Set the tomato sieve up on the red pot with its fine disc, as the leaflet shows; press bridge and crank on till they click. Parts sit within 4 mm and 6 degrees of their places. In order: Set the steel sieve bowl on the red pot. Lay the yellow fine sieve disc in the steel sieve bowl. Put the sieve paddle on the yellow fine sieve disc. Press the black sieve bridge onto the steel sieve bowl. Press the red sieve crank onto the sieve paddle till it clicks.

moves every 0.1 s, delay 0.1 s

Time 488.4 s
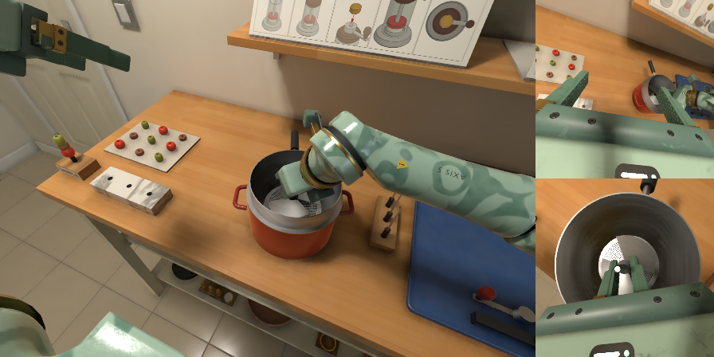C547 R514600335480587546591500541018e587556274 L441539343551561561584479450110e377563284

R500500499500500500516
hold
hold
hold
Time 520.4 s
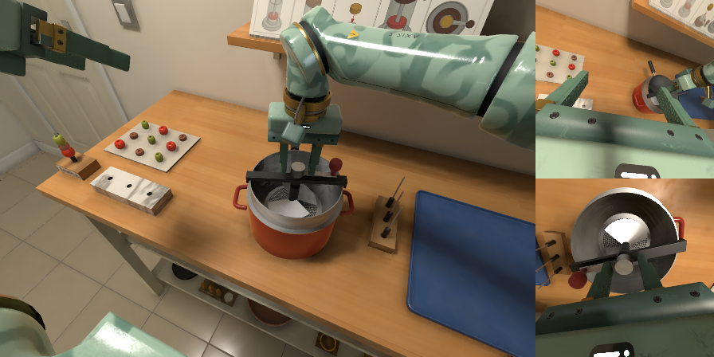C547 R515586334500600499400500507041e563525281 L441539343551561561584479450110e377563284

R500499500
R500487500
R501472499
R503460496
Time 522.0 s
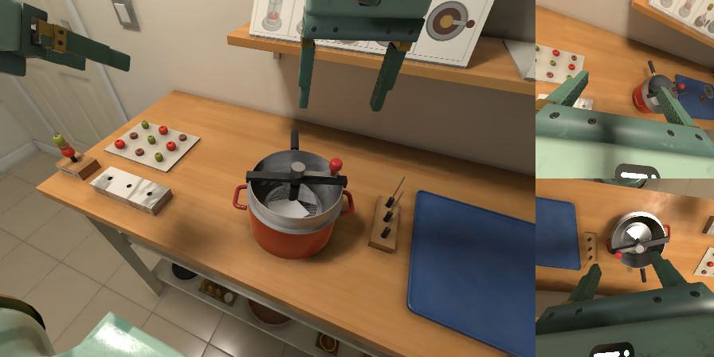C547 R524544322500600499400500508080e572498269 L441539343551561561584479450110e377563284

hold
hold
hold
hold
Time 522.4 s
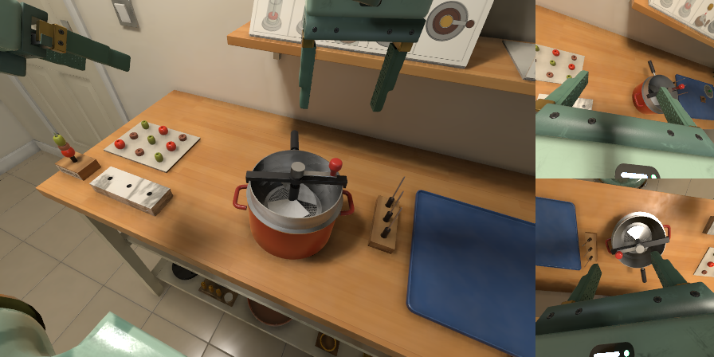C547 R524544322500600499400500508080e572498269 L441539343551561561584479450110e377563284

hold
hold
hold
hold
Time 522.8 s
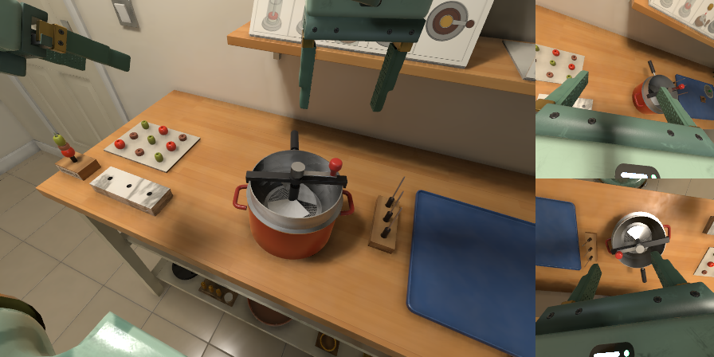C547 R524544322500600499400500508080e572498269 L441539343551561561584479450110e377563284

hold
hold
hold
hold
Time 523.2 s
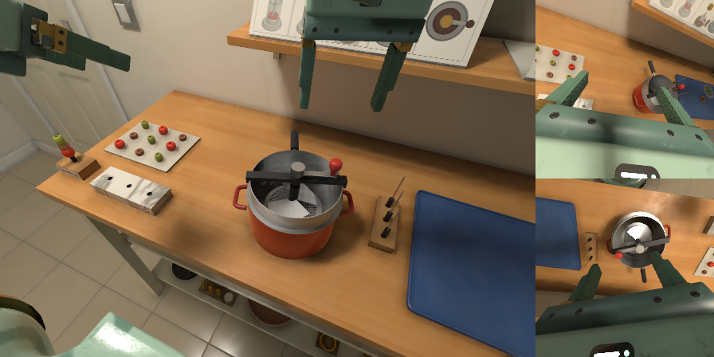C547 R524544322500600499400500508080e572498269 L441539343551561561584479450110e377563284

done
